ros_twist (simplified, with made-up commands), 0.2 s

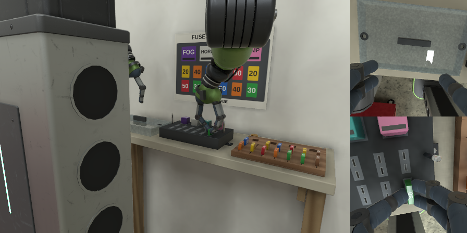R 407 -42 912, 0 -12 -99, -4 -99 12, 2, tips 0 -8 143, 12 11 146, -12 12 146. L 405 312 986, 4 1 -100, -1 -100 -1, 80, tips 0 50 145, 12 -48 147, -12 -48 147. Base. Camera -296 -344 1118, 83 52 -22, 54 -84 1

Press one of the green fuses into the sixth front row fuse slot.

right_twist: {linear: {x: -0.001, y: 0.003, z: 0.011}, angular: {x: 0.00, y: 0.00, z: 0.00}}
right_gripper: {position: 0.006}
right_thumb: {thumb_x: 0.000, thumb_y: -0.135, thumb_z: 0.076}
right_index: {index_x: 0.000, index_y: 0.120, index_z: 0.054}
right_middle: {middle_x: 0.000, middle_y: 0.119, middle_z: 0.052}
left_twist: {linear: {x: 0.000, y: 0.000, z: 0.000}, angular: {x: 0.00, y: 0.00, z: 0.00}}
left_gripper: {position: 0.081}
left_thumb: {thumb_x: 0.000, thumb_y: 0.000, thumb_z: 0.000}
left_index: {index_x: 0.000, index_y: 0.000, index_z: 0.000}
left_middle: {middle_x: 0.000, middle_y: 0.000, middle_z: 0.000}
cmd_vel: {linear: {x: 0.000, y: 0.000}, angular: {z: 0.00}}
